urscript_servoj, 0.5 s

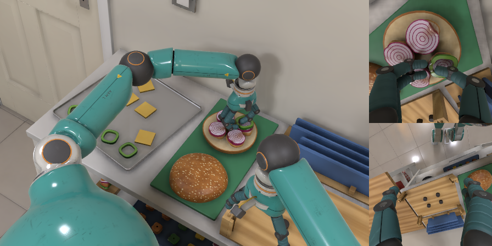R joints 156 83 -80 122 136 -102 -12, 323 -184 283, 0 0 -100, 0 100 0, 126, tips 0 -75 146, 12 74 147, -12 74 147. L joints 120 52 -84 66 -79 88 25, 640 174 61, 1 0 -100, 97 -26 1, 13, tips 0 16 130, 12 -14 131, -12 -14 131. Torso joints 368. Base. Camera -149 -472 1168, 44 50 -74, 78 -63 4
servoj([2.7302, 1.4564, -1.3980, 2.1375, 2.3711, -1.7864, -0.2154]) # right
rq_move(0) # right
set_thumb([0.000, -0.075, 0.146]) # right
set_index([0.012, 0.074, 0.147]) # right
set_middle([-0.012, 0.074, 0.147]) # right
servoj([2.0946, 0.9044, -1.4734, 1.1534, -1.3825, 1.5276, 0.4370]) # left
rq_move(229) # left
set_thumb([0.000, 0.016, 0.130]) # left
set_index([0.012, -0.014, 0.131]) # left
set_middle([-0.012, -0.014, 0.131]) # left
set_torso([0.368])
set_base([0.000, 0.000, 0.0000])

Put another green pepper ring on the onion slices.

servoj([2.7295, 1.4566, -1.3984, 2.1385, 2.3707, -1.7855, -0.2154]) # right
servoj([2.1460, 0.9118, -1.5009, 1.1422, -1.3436, 1.5495, 0.4263]) # left
rq_move(216) # left
set_thumb([0.000, 0.019, 0.130]) # left
set_index([0.012, -0.018, 0.131]) # left
set_middle([-0.012, -0.018, 0.130]) # left
